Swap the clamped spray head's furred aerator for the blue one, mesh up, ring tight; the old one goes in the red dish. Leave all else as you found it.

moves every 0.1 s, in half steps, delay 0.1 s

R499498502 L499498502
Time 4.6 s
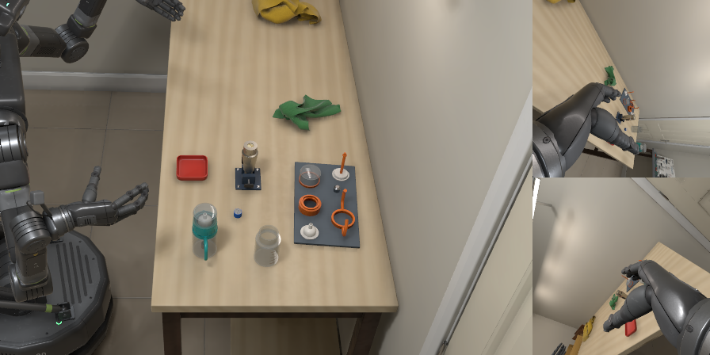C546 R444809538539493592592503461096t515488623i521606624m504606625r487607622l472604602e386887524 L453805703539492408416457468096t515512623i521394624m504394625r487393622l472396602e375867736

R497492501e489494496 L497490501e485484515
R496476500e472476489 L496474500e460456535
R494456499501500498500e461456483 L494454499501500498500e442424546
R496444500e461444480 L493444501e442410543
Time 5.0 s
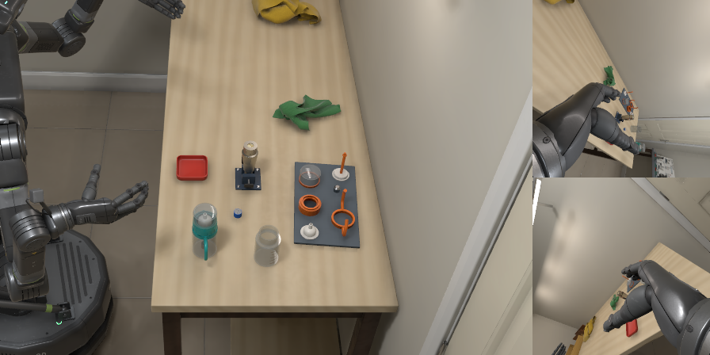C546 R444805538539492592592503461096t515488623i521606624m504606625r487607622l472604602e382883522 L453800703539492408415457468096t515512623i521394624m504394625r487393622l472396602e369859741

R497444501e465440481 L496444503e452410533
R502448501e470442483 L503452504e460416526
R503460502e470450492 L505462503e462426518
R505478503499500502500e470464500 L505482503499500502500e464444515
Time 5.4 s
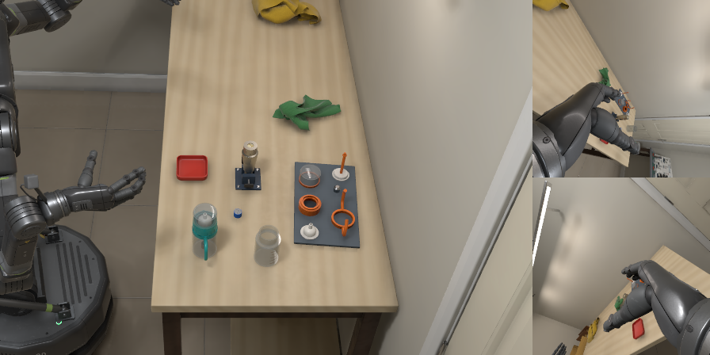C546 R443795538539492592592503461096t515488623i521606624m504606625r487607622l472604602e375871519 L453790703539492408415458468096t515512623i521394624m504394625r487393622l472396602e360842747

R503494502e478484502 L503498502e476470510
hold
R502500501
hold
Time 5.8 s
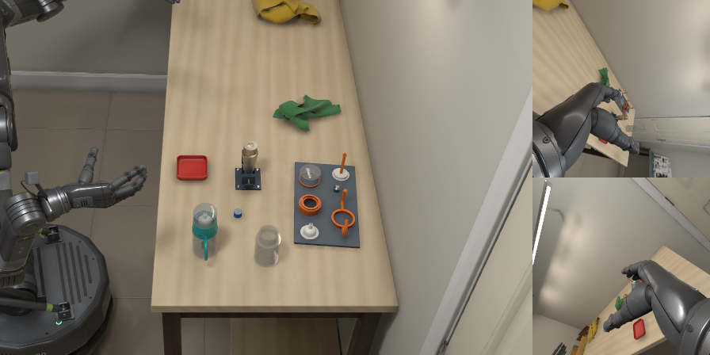C546 R444794538539493592592503461096t515488623i521606624m504606625r487607622l472604602e372869519 L453790703539492408416457468096t515512623i521394624m504394625r487393622l472396602e357839748

hold
B501500499
B504497490
B509492475
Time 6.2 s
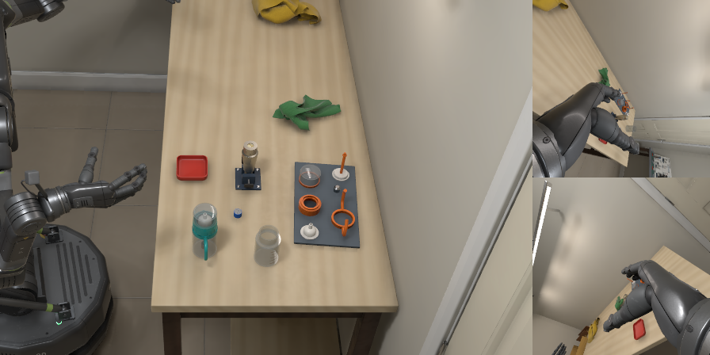C546 R443794538540493591592503460096t515488623i521606624m504606625r487607622l472604602e372869519 L454790702538492408415457469096t515512623i521394624m504394625r487393622l472396602e359839747

B515487458
B521482445
B525479435
B526477430
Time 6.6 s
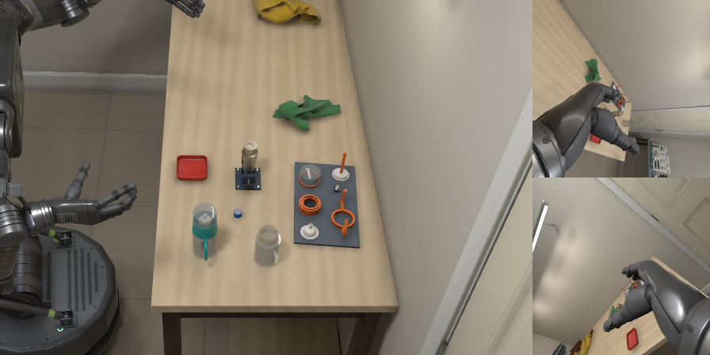C546 R439794519553493584585503447096t515488623i521606624m504606625r487607622l472604602e366869511 L475790680524492403412457482096t515512623i521394624m504394625r487393622l472396602e388839739

B526477429
B525477433
B522480439
B517485452
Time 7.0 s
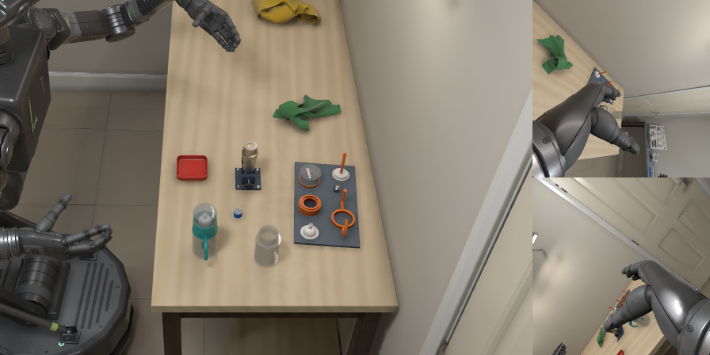C546 R430794495569493572573503432096t515488623i521606624m504606625r487607622l472604602e356869502 L497790646504492400410457499096t515512623i521394624m504394625r487393622l472396602e422839721

B512490466
B506495483
hold
hold
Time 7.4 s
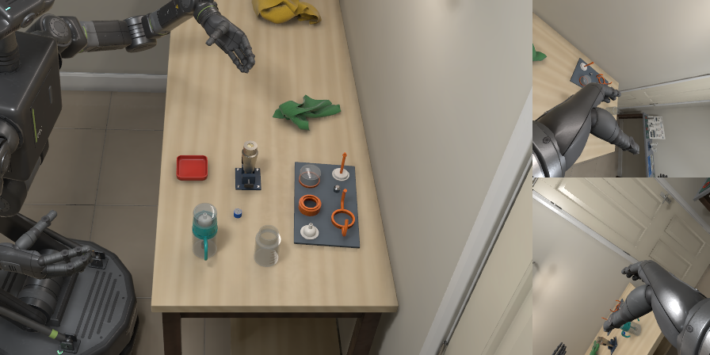C546 R426794488573493568568503427096t515488623i521606624m504606625r487607622l472604602e353869499 L502790634498492400410457505096t515512623i521394624m504394625r487393622l472396602e432839714

hold
hold
hold
L496482486487504507500t500497501i500503501m500504500r500504500l500503502
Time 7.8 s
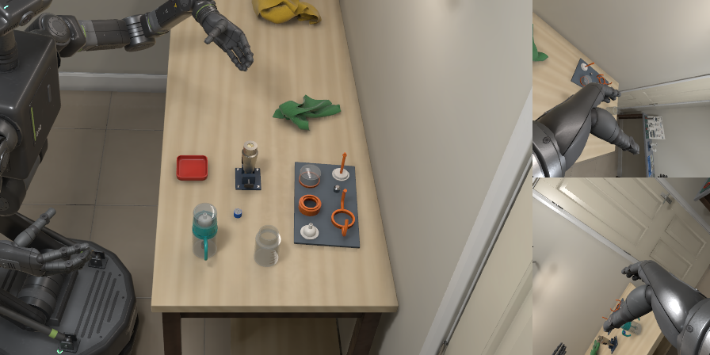C546 R425794488573493568568503427096t515488623i521606624m504606625r487607622l472604602e353869500 L501790635498492400410457505096t515512623i521394624m504394625r487393622l472396602e432839714

L488462477472510514500t500491501i500509501m500509500r500510500l500507504
L481444469456516521500t500488501i500511501m500512500r500512500l500509504
L482434467448518528500t500488500i500512500m500512500r500512500l501509504
L482420467435524539500t500489500i500511500m500512500r500512500l501508503
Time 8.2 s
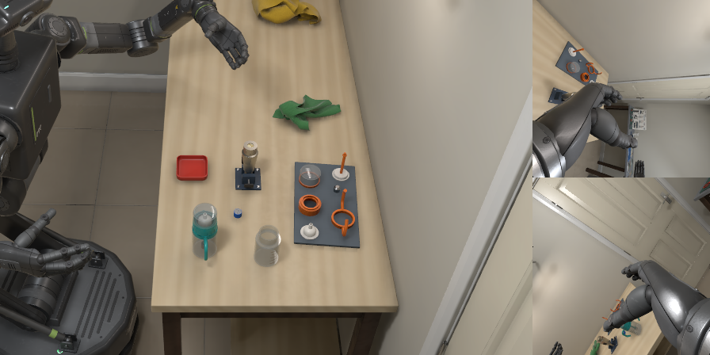C546 R425794488573493568568503427096t515488623i521606624m504606625r487607622l472604602e353869500 L498779629492467406417450525078t515499624i521407626m504407625r488406622l472405607e436842709

L484412471428528547500t500488500i500511500m500512500r500512500l500509502
L492414482427530553500t500489500i500511500m500511500r500511500l500508501
L499422490429530557500t500485499i500506500m500503500r500504500l500505500
L510434499435528560500t499500500i500501500m500501500r500501500
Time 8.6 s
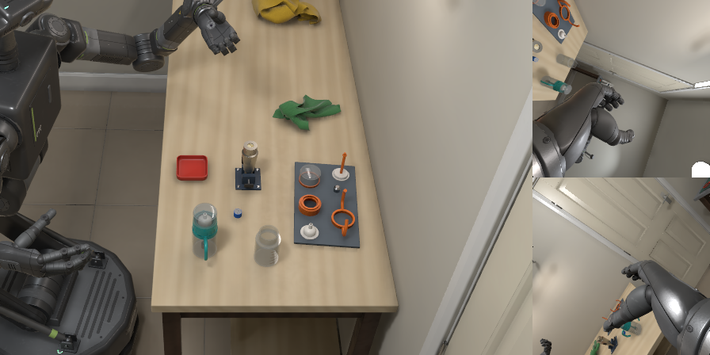C546 R426794488573493568568503427096t515488623i521606624m504606625r487607622l472604602e353869500 L496761626496424435445447564050t515485624i521420626m504419625r488420622l473416609e441846698

L518444501438528562500t500501500i500502500m500501500r500502500l500503500
L528454504439530564500t501482497i500513498m500508499r500502500l500503500
L536464506441530565500t500499500i500501500m500502500
L543478505443528569500i500497500e509492491
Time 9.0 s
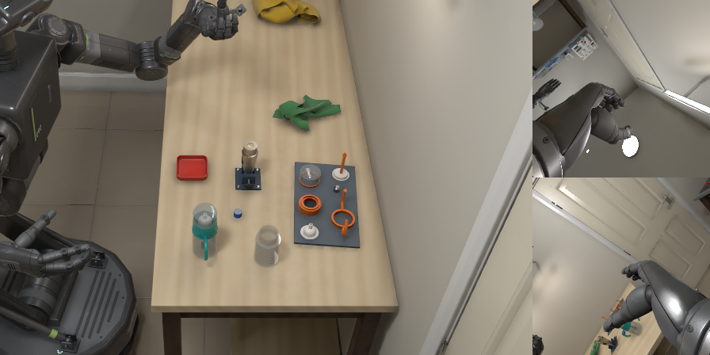C546 R426794488573493568568503427096t515488623i521606624m504606625r487607622l472604602e353869500 L502751627524408469480464591034t515475623i521428625m504424625r488421622l473419609e445846691

L548488504448528569500m500498500e507476516
L538498501460522556500e501462539
L530506500470516541500e495444562
L522508498478512531500e491424578
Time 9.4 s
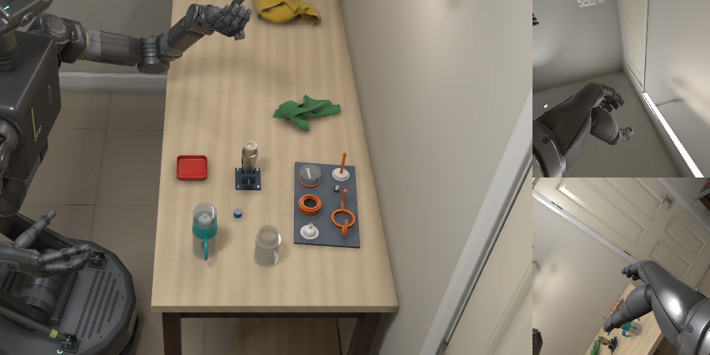C546 R426794488573493568568503427096t515488623i521606624m504606625r487607622l472604602e353869500 L511750628555417489504490599048t515484624i521422625m504422625r488421622l473419609e445840698

L522508498481512530500
L524508502481510530500
L530514500477512537500
L541530493467516555500
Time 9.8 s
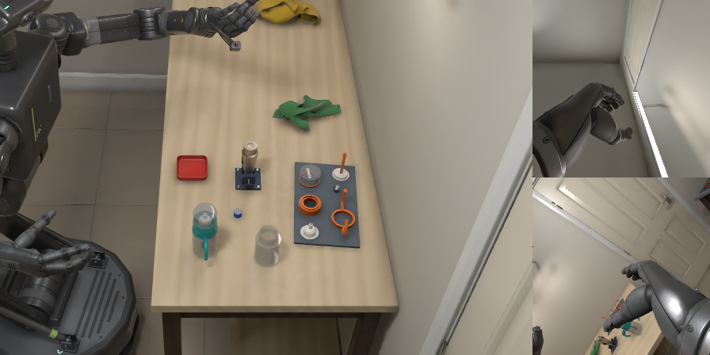C546 R425794488573493568568503427096t515488623i521606624m504606625r487607622l472604602e353869499 L516753628571430495513506599048t515484624i521422625m504422625r488421622l473419609e443821711

L550546484460520572500
L553560479458520580500
L547572473460518581500
L538582469460516583500
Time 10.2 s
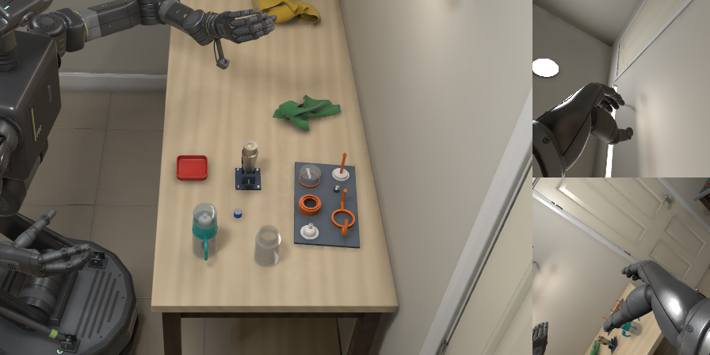C546 R426794488573493568568503427096t515488623i521606624m504606625r487607622l472604602e353869499 L527765624596472499513540591048t515484624i521422625m504422625r488421622l473419609e445810711

L527590464462512584500
L517602461464510590500
L505612459466506593500
L490620460470502595500e513464480
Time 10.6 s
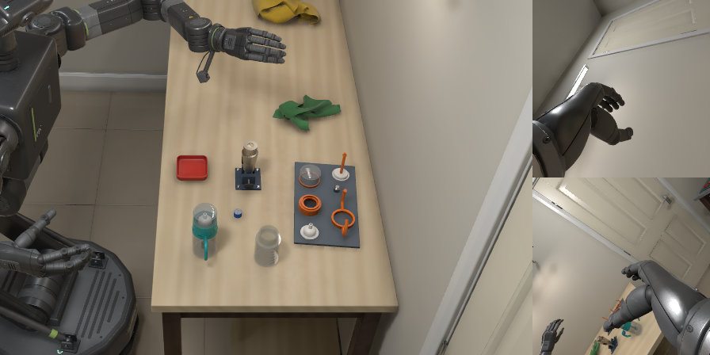C546 R426794488573493568568503427096t515488623i521606624m504606625r487607622l472604602e353869499 L531787616595529492487562577048t515484624i521422625m504422625r488421622l473419609e447803708

L473620462474496596500e512464479
L458622468479492596500e513472477
L448610474484490590500e514480476
L444600481491490578500
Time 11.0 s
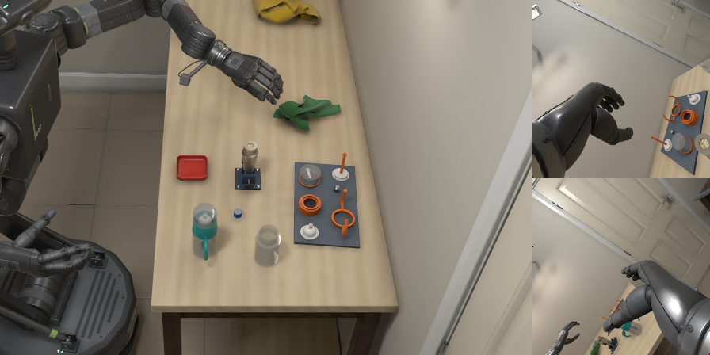C546 R426794488573493568568503427096t515488623i521606624m504606625r487607622l472604602e353869500 L523813609561579487447552567048t515484624i521422625m504422625r488421622l473419609e450798704

L448574487495490563500
L457556495499490547500
L470534500500492532500
L484516500500496516500
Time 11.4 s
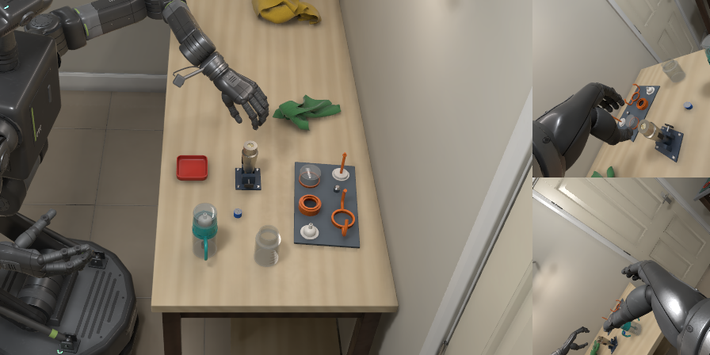C546 R426794488573493568568503427096t515488623i521606624m504606625r487607622l472604602e353869500 L513826607531594489428531562048t515484624i521422625m504422625r488421622l473419609e451798701

hold
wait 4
L502498505
hold
hold
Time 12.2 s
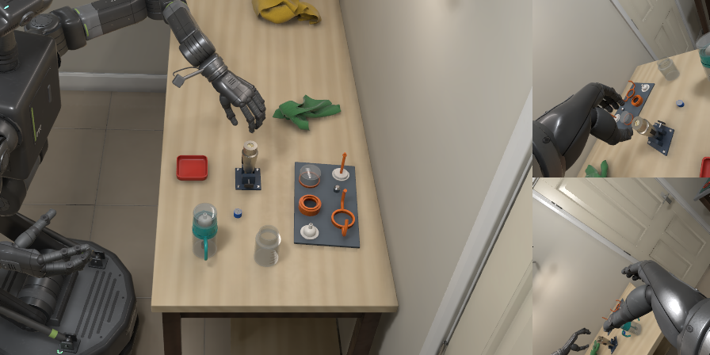C546 R426794488573493568568503427096t515488623i521606624m504606625r487607622l472604602e353869500 L512826608529595489427529561048t515484624i521422625m504422625r488421622l473419609e451798701

hold
L502502501503508504500
L503506502504516505500
L506510501508526507500
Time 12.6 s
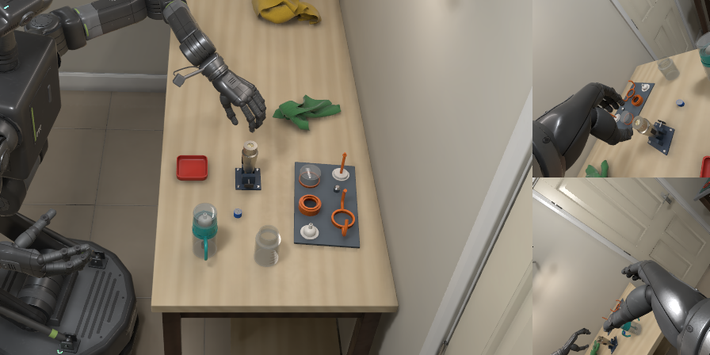C546 R426794488573493568568503427096t515488623i521606624m504606625r487607622l472604602e353869500 L512827608528595489427529563048t515484624i521422625m504422625r488421622l473419609e451798701

L509514500509534509500
L512518500511544513500
L513522498513550514500
L513522498515554515500
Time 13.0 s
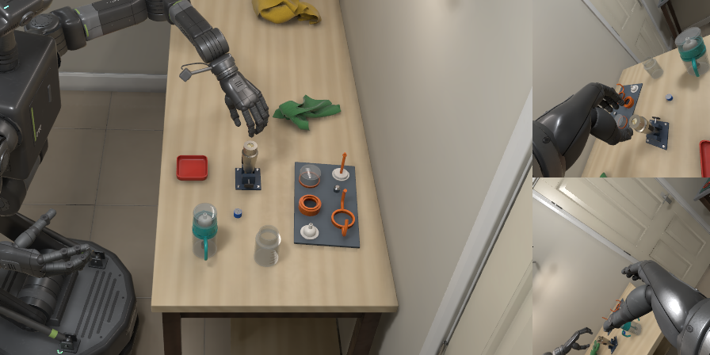C546 R426794488573493568568503427096t515488623i521606624m504606625r487607622l472604602e353869500 L514830608518598490445518581048t515484624i521422625m504422625r488421622l473419609e454800698

L513522498516554513500
L513522498516554513500
L511524497516554513500
L508530498510550510500e524508433
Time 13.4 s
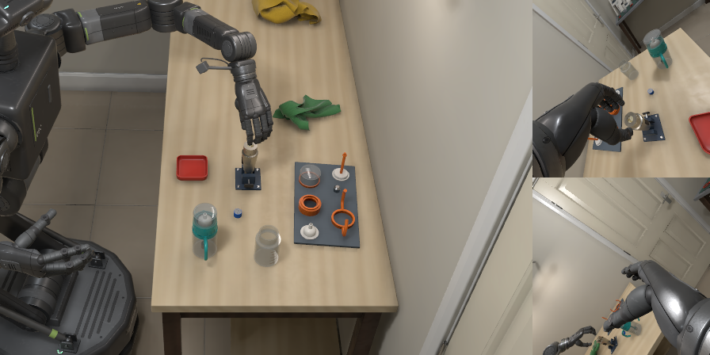C546 R426794488573493568568503427096t515488623i521606624m504606625r487607622l472604602e353869500 L516835607505600496476505597048t515484624i521422625m504422625r488421622l473419609e459802686

L504538500507544508500
L503540502503534502500
L499532502502524501500
L498520503
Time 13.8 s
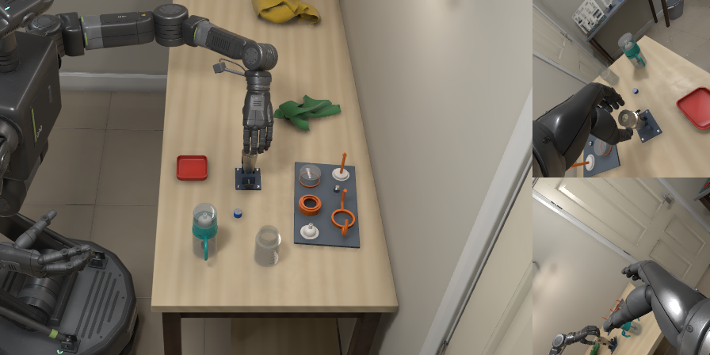C546 R426794488573493568568503427096t515488623i521606624m504606625r487607622l472604602e353869499 L517842606500600500504500600048t515484624i521422625m504422625r488421622l473419609e461805677

L498506503500504500500
hold
hold
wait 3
L504504500t500498500r500503500l500503500
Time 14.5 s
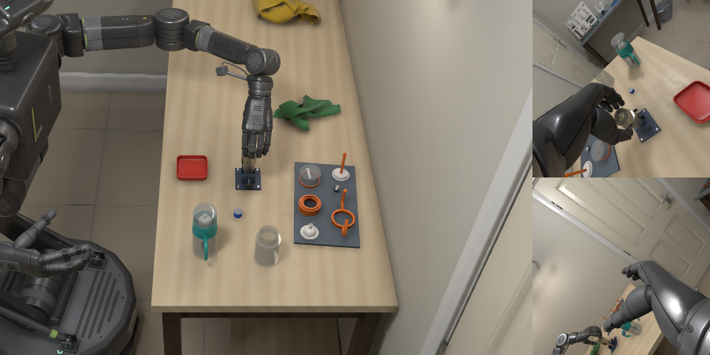C546 R426794488573493568568503427096t515488623i521606624m504606625r487607622l472604602e353869499 L517844607500600500507500600048t515484624i521422625m504422625r488421622l473419609e461806677

L509508500t501490499i500505500m500502500r500506500l500506500
Lt500497500i500502500r500502500l500503500
L502502501501500498500t500496500i500505500m500504500r500505500l500506500
Lt500497500i500505500m500504500r500505500l500506500
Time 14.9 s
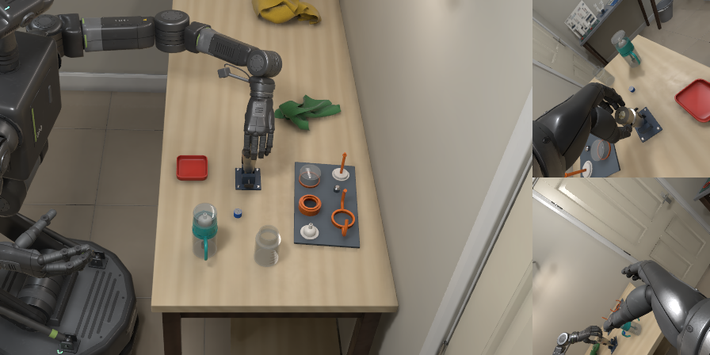C546 R426794488573493568568503427096t515488623i521606624m504606625r487607622l472604602e353869499 L518845606500600500507500600040t515479624i521425625m504424625r488426622l473425609e462807675

Lm500504500r500505500
Lt500497500i500505500m500504500r500505500l500505500
Lt500502500i500502500m500504500r500505500l500505500
Li500499500m500504500r500505500l500505500
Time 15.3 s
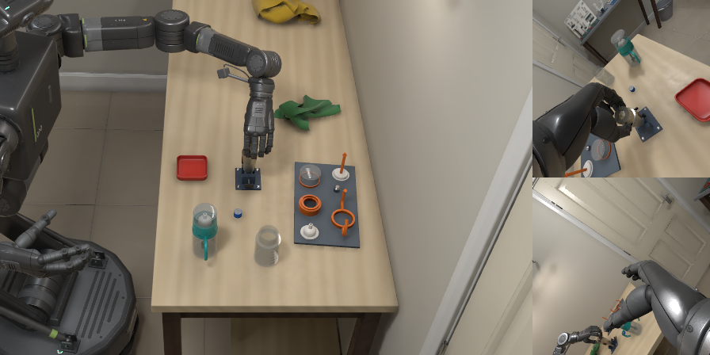C546 R426794488573493568568503427096t515488623i521606624m504606625r487607622l472604602e353869499 L518845606500600500507499600033t515477624i521429626m504429625r488433622l472432609e462806675

Li500499500m500504500r500505500l500505500
Lm500504500r500505500l500505500
Lm500501500r500505500l500505500
Lt501485497i500508498m500503499r500498500l500497500
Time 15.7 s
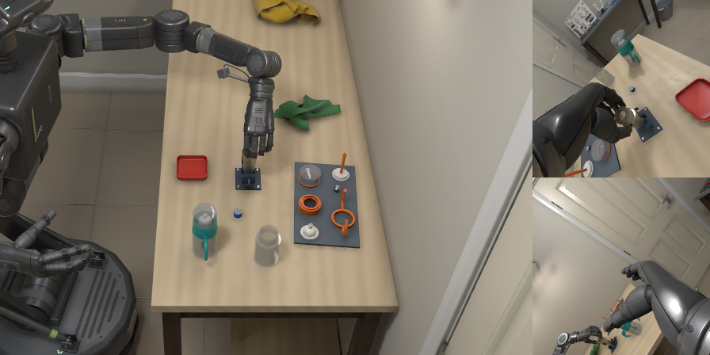C546 R426794488573493568568503427096t515488623i521606624m504606625r487607622l472604602e353869499 L518845606500600500507500600033t515479624i521428626m504432625r488439622l472439609e462806675

Lt503471491i499516496m500507497
Lt503468489i499517495m500508497
Lt502476493i499514497m500507498
L497498501500494500500t502475492i500516496m501508498r500501500l500501500
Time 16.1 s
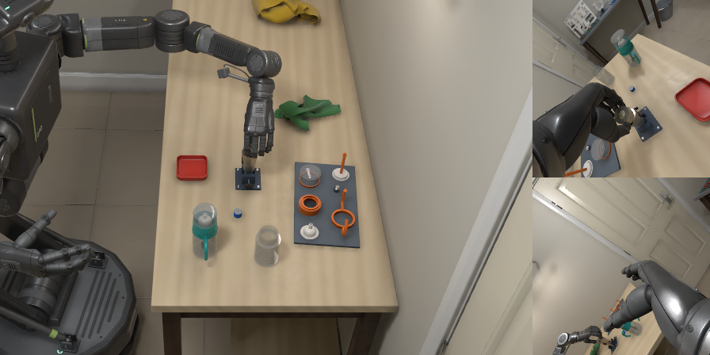C546 R426794488573493568568503427096t515488623i521606624m504606625r487607622l472604602e353869499 L518846607500600500507499600027t515474623i521430625m504433625r488436622l472434609e462807675

L497498501500488500500t503474491i500517495
L499498502500478500500t503473491m501509497
L499498502497472501500t504470489i499519495
L499498502498466499500t505467487i499520494m500510496
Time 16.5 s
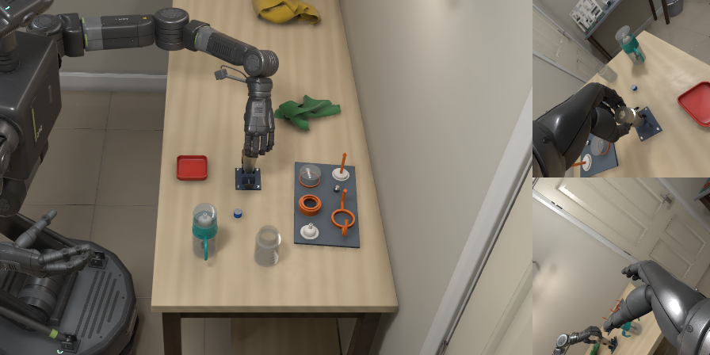C546 R426794488573493568568503427096t515488623i521606624m504606625r487607622l472604602e353869499 L518845606500600500495500600027t513474624i522431625m504433625r488437622l472435609e461807679

L499498502498462499500t507465485i498521493m500511495e489490535
L500498500500454500500t509465485
L502498501500450500500t512465486
L502498501500446500500
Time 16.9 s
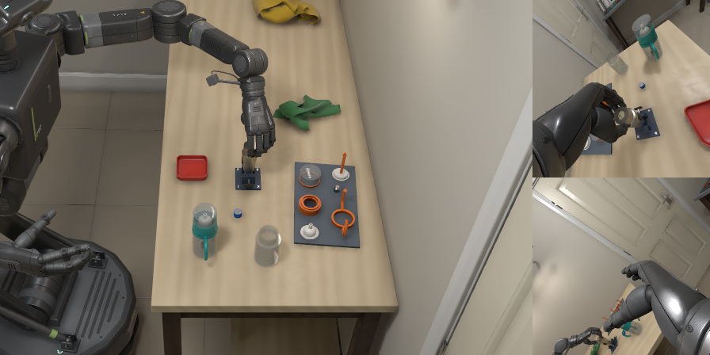C546 R426794488573493568568503427096t515488623i521606624m504606625r487607622l472604602e353869500 L518846606500600500467500594025t507473623i522432625m504433624r488437622l472435609e459805686

L502498501500448500500t515465485m501511496
L496496500500464500500
Lt516466486i499521493m500507498
L491496495t516468486i499522493m500505499
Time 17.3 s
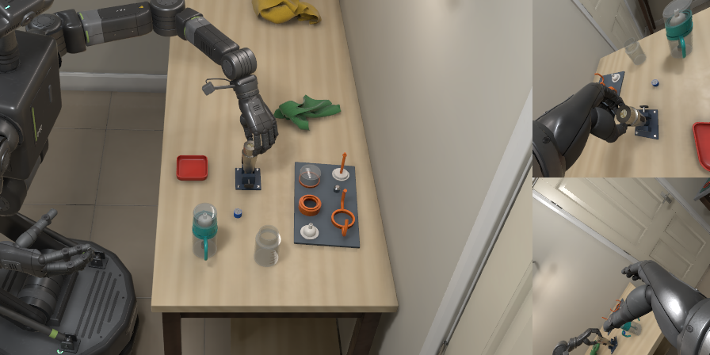C546 R426794488573493568568503427096t515488623i521606624m504606625r487607622l472604602e353869500 L519846607501600500444500583021t509470622i521431625m504438623r488437622l472435609e458802689

hold
Lt516468486i498523492m500504499
L492496493499498502500t516472489i499520494m500502499e502492497
L492496493499492502500t517475490i499518494
L490496494500474500500t517477492m500501500
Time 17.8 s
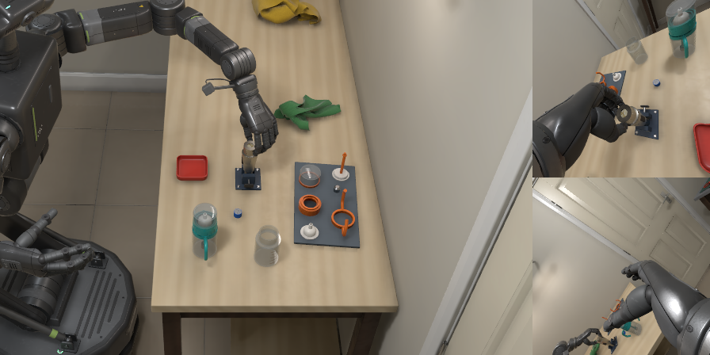C546 R426794488573493568568503427096t515488623i521606624m504606625r487607622l472604602e353869499 L519846607500600500442500581021t510470623i521431625m504438623r488437622l472435609e458801689

L490496492502444501500t517478492i499518495m501500500
L490498492502420501500t517479493i499517495m500499500e502482488
L491498491500406500500t516480493e508488473
L489496487498398499500t516482494i499515496m500501500e514486455
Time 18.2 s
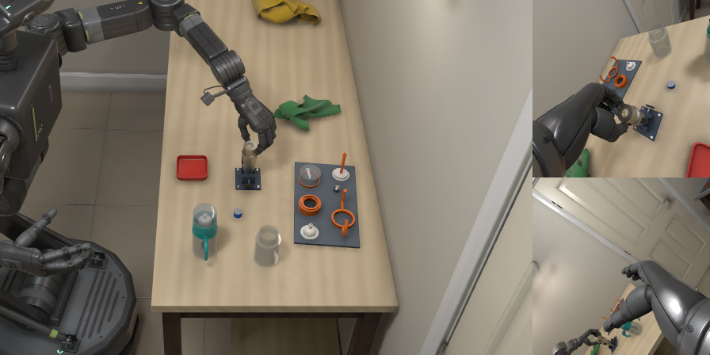C546 R426794489573493568568503427096t515488623i521606624m504606625r487607622l472604602e353869500 L519846609500600501411500546019t511469622i520432625m504438623r488437622l472435609e458798688

L489496483498394499500t505484495i500511497e519480433
L489494478498392499500t506486496e522480411
L492494477500392500500t508484495i500512497m500504499r500504500l500504500e521486397
L495494481500392500500r500505500e515484391
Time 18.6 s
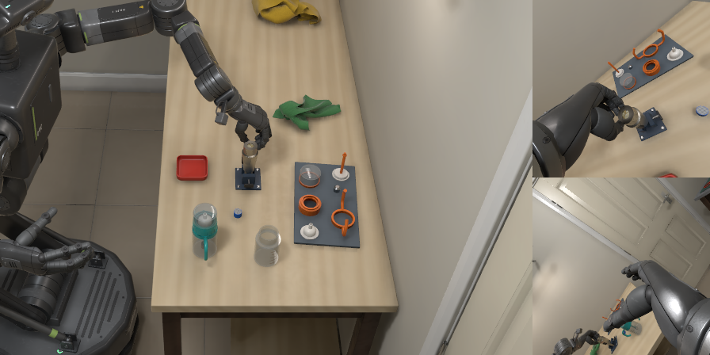C546 R426794489573493568568503427096t515488623i521606624m504606625r487607622l472604602e353869500 L518846609500600500401500485010t503463620i520436624m504439623r488437622l472435609e460795679

L497494485500390500500m500504499l500504500e510490384
L498492483500398500500t512492499i500508498m500502500e504498386
L499494481500426500500t504499501i500501500m500499501r500499500l500499500
L502494480502462501500t502506501i500497500m500497500r500497500l500497500
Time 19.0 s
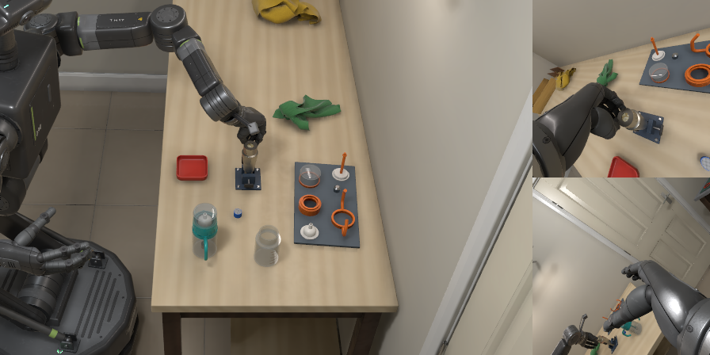C546 R425794489573493568568503427096t515488623i521606624m504606625r487607622l472604602e353869500 L518845608501600499438500422000t501453617i520437625m504442623r488441622l472440609e462794657

L501502487501492503500t501510503i500497500m500498500r500496500l500496500
L499502490501514503500t502512504i500498500m500498500r500496500l500496500
L498502492499554502500t503513505i500497500m500498500r500496500l500497500
L498504492500594500500t506520506i500494500m500493500r500493500l500493500e497490588
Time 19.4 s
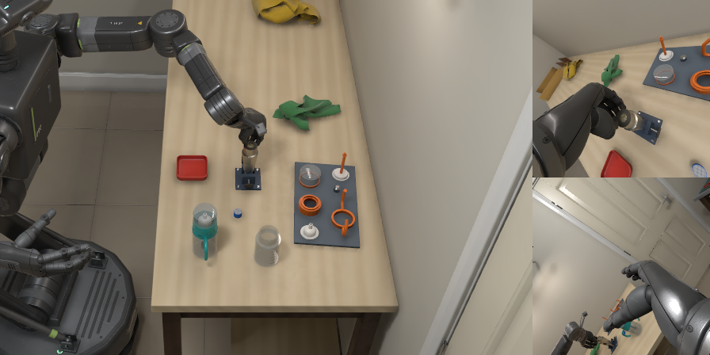C546 R425794488573493568568503427096t515488623i521606624m504606625r487607622l472604602e353869500 L518845607501600500431501427004t497454615i520433625m504437624r488436622l472435609e462794658

L497504494499618502500t511528508i500492500m500488500r500489500l500489500
L496506495501624503500t519531509m501489501
L499506497502626501500t525525505i500498500m500494501e482514602
L501500503500624500500t511506502m500499501
